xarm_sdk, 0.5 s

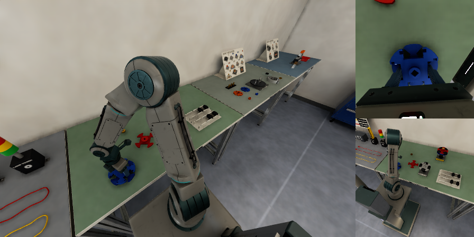R 369 172 25, 0 1 -100, -92 -40 0, 66. Base. Camera -10 100 634, 58 -44 -69, -60 -80 0
arm.set_servo_cartesian([369.0, 171.9, 25.1, -179.8, 0.4, -66.2])
arm.set_gripper_position(508)
base.move(0.0, 0.0, 0.0)

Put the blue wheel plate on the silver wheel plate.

arm.set_servo_cartesian([376.1, 137.1, 66.4, -179.4, 0.6, -64.3])
arm.set_gripper_position(419)
